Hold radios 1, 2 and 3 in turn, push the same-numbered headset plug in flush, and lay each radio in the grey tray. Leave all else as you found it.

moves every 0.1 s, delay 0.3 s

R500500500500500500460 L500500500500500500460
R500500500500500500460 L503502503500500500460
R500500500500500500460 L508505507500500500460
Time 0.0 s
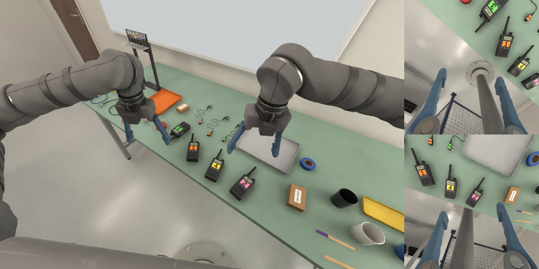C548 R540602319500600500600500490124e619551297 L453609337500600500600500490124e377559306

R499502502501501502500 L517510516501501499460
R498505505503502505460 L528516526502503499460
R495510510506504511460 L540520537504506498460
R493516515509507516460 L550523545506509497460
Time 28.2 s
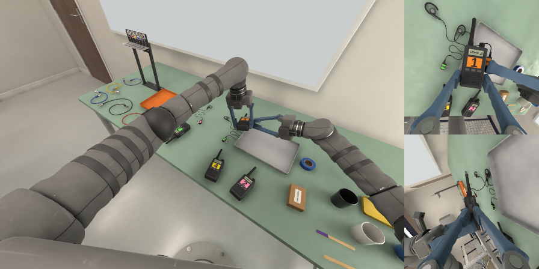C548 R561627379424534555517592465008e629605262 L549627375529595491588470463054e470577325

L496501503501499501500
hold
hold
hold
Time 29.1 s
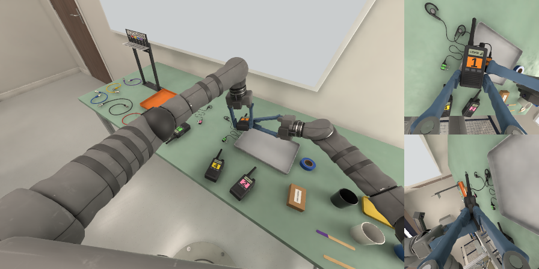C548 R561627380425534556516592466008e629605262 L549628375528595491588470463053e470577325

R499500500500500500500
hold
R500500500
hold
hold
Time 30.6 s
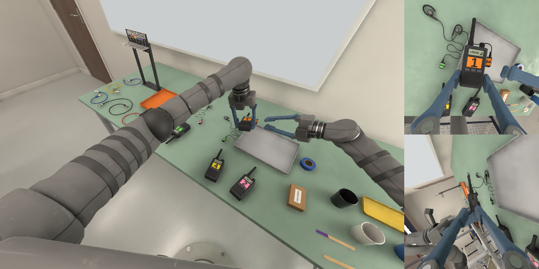C548 R573618370426534557516592465018e638598251 L552625371527596496587474457053e468578325

L535540473513509505500
R500499500 L523543483
L512541492
L505536496
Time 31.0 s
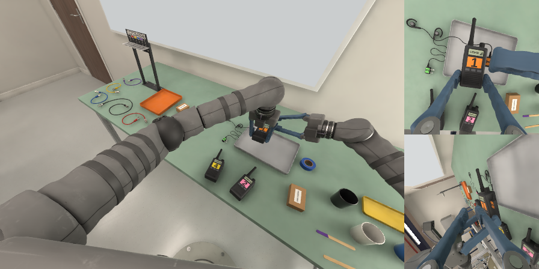C548 R576615367425534557516592465018e640596248 L567632359519597516580494441053e477582320

L501530499
L500525499
L500519500
L500513500
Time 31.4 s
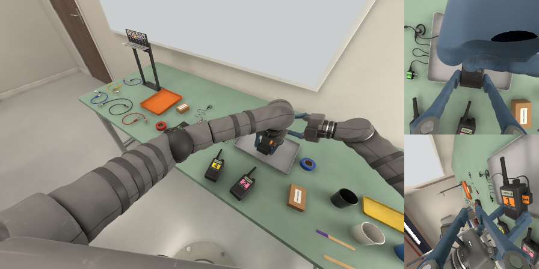C548 R576615367425534557516592465018e640596248 L573645354517596521578500437053e482588315

hold
hold
hold
hold
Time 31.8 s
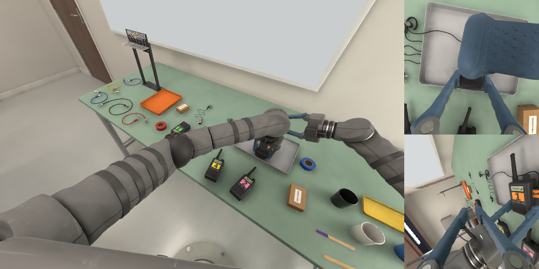C548 R576615367425534557516592465018e640596248 L573652354518596521578500437053e482591314

L500499500500500500510
L500499500500500500508
hold
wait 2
L500500500
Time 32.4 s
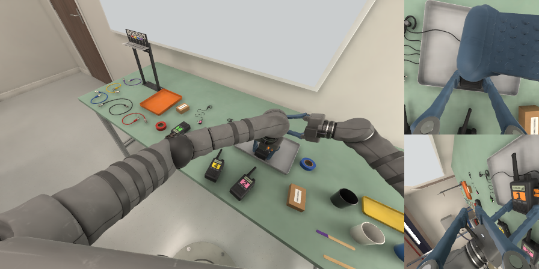C548 R576615367425534557516592465018e640596248 L573653354518596521578500437057e482592313

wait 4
L500493500
R499499501 L499484500
R496495505498498500500 L495470504
R491490509497496499500 L488461511500499500500
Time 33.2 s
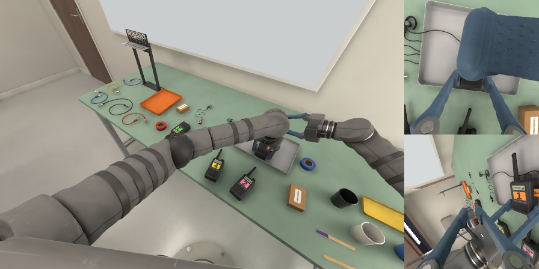C548 R576615367425534557516592465018e640596248 L573653354518596521578500437062e482592313

R487484514495494499500 L473458525501497500500
R484481516494492499500 L458461539501495500460
R483480518494492500500 L446470549502493500460
R483480518494492500500 L440478554502491499460
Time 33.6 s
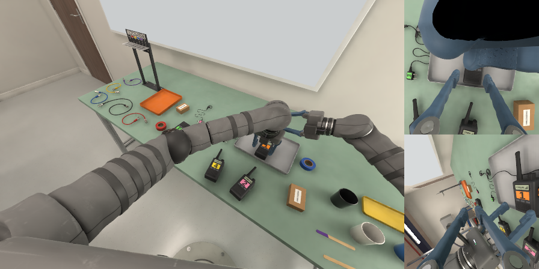C548 R575613369424536554517592464018e639595251 L571643356518596522578499438062e481589316

R484481517494493499500 L438486556502489499500
R484481516494493499500 L436491557503488499463
R485482515494494499500 L436496557503488499500
R486483515495494499500 L436500557503488499500
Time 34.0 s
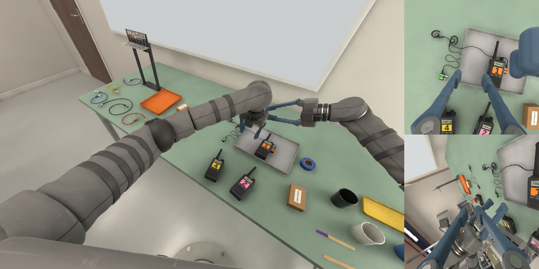C548 R569606375420539545521589460018e636592262 L554634372517595525583500444041e469585322

R486484514495494499500 L436504558503488499500
R487484514495494499500 L437509558503488499500
R488485513495494500500 L437515557504489498500
R489486512495495500500 L439522555504490498500
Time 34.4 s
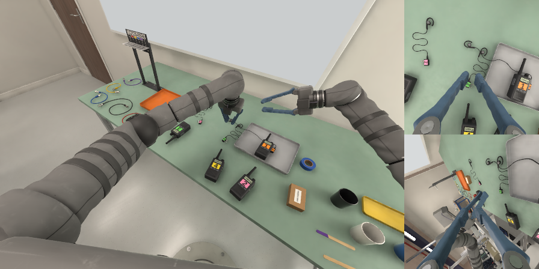C548 R564601380417542536525586456018e632588274 L533632390514594530590500456016e456584326

R490488510496496500500 L444531550503492499500
R492490508497497499500 L452537543502495499500
R495494505 L466538530
L479534519
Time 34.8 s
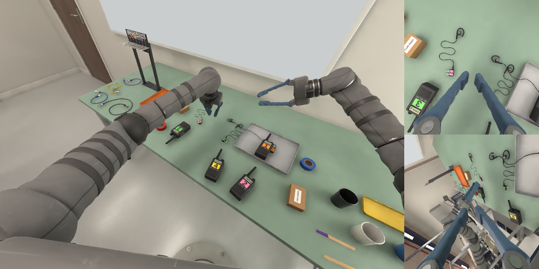C548 R561596384415544528528583452018e627583283 L513637409512593534594500467016e448584327

L490525509
L497517504
hold
hold
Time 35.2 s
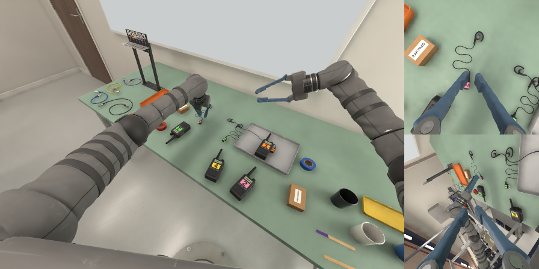C548 R559594386415546525530582452018e624580288 L502649419512593535595499470016e448585327

hold
hold
L500500500
hold
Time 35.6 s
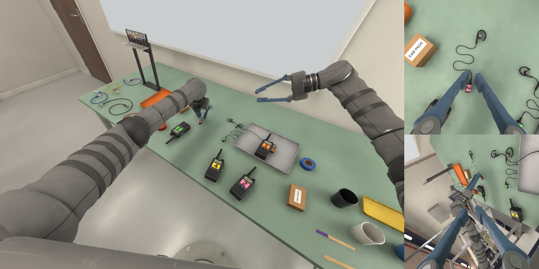C548 R559594386415546526530582451018e624580288 L502652420512593536595500470016e449586326

L500502501
L500505502500499501500
L501509502
L500512501
L500512501
L499510500
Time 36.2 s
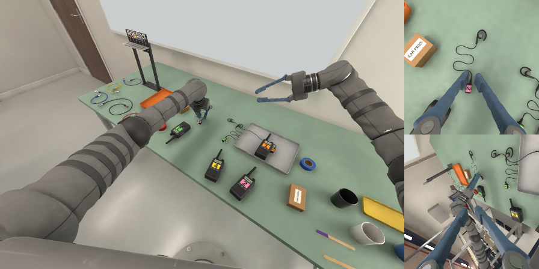C548 R559594386415546526529582451018e624580288 L502653420511593536596500470016e450586326

L501507500
hold
L500502500
hold
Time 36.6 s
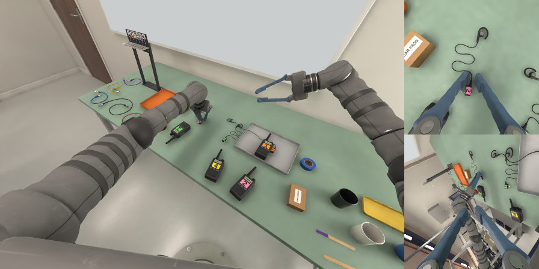C548 R559594386415546526529582451018e624580288 L502656420511593536596500471016e452587326

L500502500500500500484
hold
hold
hold
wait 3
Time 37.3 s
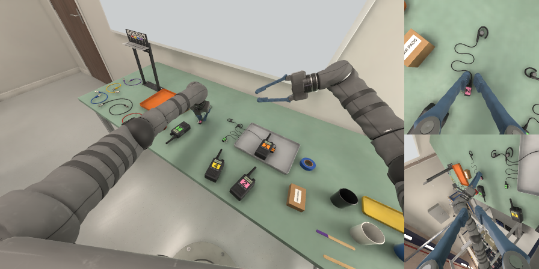C548 R559594386415546526529582451018e624580288 L502657420511593536596500471004e453587325

hold
L500494500
L501486498e491495503
R499501499 L507472491499500498500
R496503496 L514462482496499497500
R488511487 L523457470490497493500
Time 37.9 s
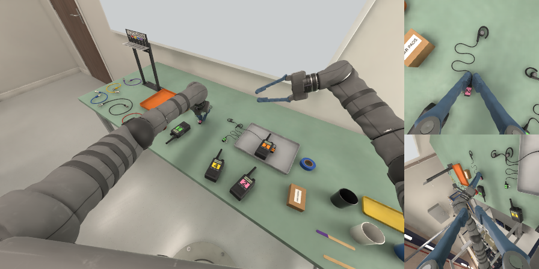C548 R559594386415546526529582451018e624580288 L502656420510593536596501471003e452587325

R480518477 L531456461484495490500
R473525467 L536459454478494488500
R469529462500499501500 L540462450475493487500
R468530462 L542465446474493488500
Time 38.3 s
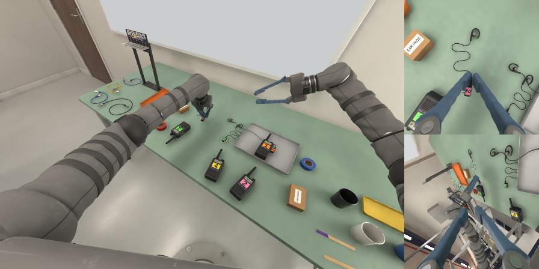C548 R557596384415546526530582451018e624581287 L507645414514594532596495473003e447585327

R468528466 L543465445474493489500
R471522476 L542466447477494491500
R476517485 L539467451480495492500
R483511493 L532472459486497494500
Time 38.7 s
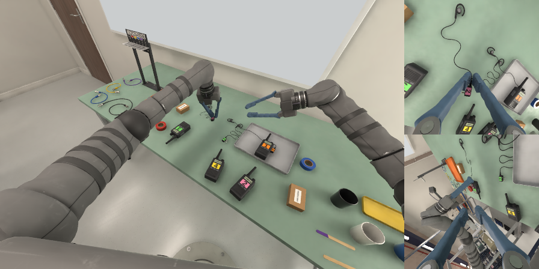C548 R547605372415545525529582452018e628589278 L519633398526596509596476485002e450581328

R490507498 L524477469491498496500
L516484479495500498500
R498502500 L510490488497500499500
R499501500 L505495494
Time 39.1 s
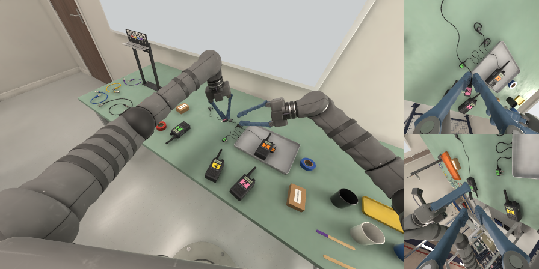C548 R539610367414545525529582452018e628594275 L531623383533594491594466496002e454579328

hold
hold
hold
hold
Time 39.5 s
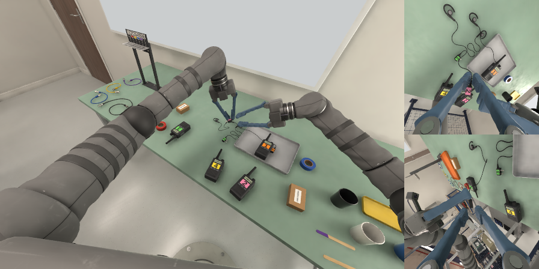C548 R539611367414545525529583452018e627595275 L534620379534593488594465497002e455578328

hold
R495502501500502500500
R490504502500503499500
R485507503
R483509505
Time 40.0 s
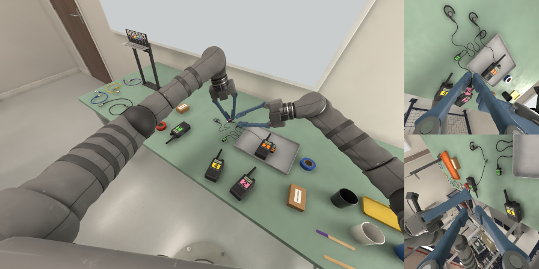C548 R538611367414545525529582452018e627595275 L534620378534593488594465497002e455578328

R484509505
R487507504
R492504503
hold
